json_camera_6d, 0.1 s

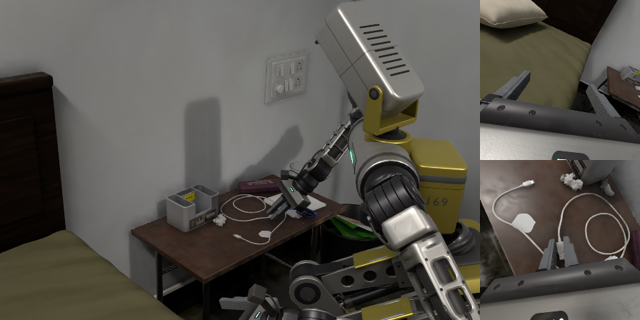R 105 172 1804, -67 69 29, -42 -67 61, 15. L -53 300 1044, -85 9 52, 45 -40 80, 110. Camera 894, 4 -92 -39
{"right": {"position": [0.105, 0.172, 1.804], "rotation": [-0.613, -0.289, -0.735, -0.423, -0.666, 0.614], "gripper": 0.015}, "left": {"position": [-0.053, 0.300, 1.044], "rotation": [-0.279, -0.914, -0.295, 0.448, -0.396, 0.801], "gripper": 0.110}}

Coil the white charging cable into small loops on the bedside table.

{"right": {"position": [0.105, 0.176, 1.807], "rotation": [-0.602, -0.281, -0.747, -0.425, -0.679, 0.598], "gripper": 0.026}, "left": {"position": [-0.053, 0.300, 1.044], "rotation": [-0.279, -0.914, -0.296, 0.449, -0.396, 0.801], "gripper": 0.110}}
